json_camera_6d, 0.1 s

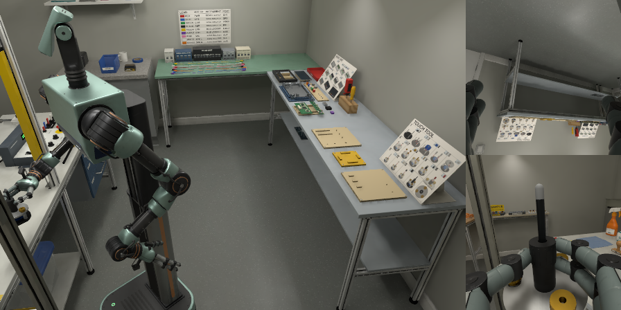R -904 191 1366, -5 55 -83, -100 -3 4, 21, tips 0 -20 145, 12 19 146, -12 18 146. L -267 410 1372, 63 31 71, -57 -44 70, 126, tips 0 75 145, 12 -74 147, -12 -74 147. Base. Camera 1964, -1 -84 -54
{"right": {"position": [-0.904, 0.191, 1.366], "rotation": [0.005, -0.834, -0.552, -0.999, -0.030, 0.035], "gripper": 0.021, "thumb": [0.000, -0.020, 0.145], "index": [0.012, 0.019, 0.146], "middle": [-0.012, 0.018, 0.146]}, "left": {"position": [-0.267, 0.410, 1.372], "rotation": [-0.527, 0.843, 0.107, -0.567, -0.442, 0.695], "gripper": 0.126, "thumb": [0.000, 0.075, 0.145], "index": [0.012, -0.074, 0.147], "middle": [-0.012, -0.074, 0.147]}, "base": [0.000, 0.000, 0.000]}

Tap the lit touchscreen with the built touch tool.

{"right": {"position": [-0.903, 0.190, 1.366], "rotation": [0.006, -0.835, -0.550, -0.999, -0.030, 0.035], "gripper": 0.006, "thumb": [0.000, 0.011, 0.129], "index": [0.012, -0.009, 0.133], "middle": [-0.012, -0.008, 0.134]}, "left": {"position": [-0.267, 0.410, 1.373], "rotation": [-0.527, 0.843, 0.107, -0.567, -0.443, 0.695], "gripper": 0.126, "thumb": [0.000, 0.075, 0.145], "index": [0.012, -0.074, 0.147], "middle": [-0.012, -0.074, 0.147]}, "base": [0.002, -0.001, -0.008]}
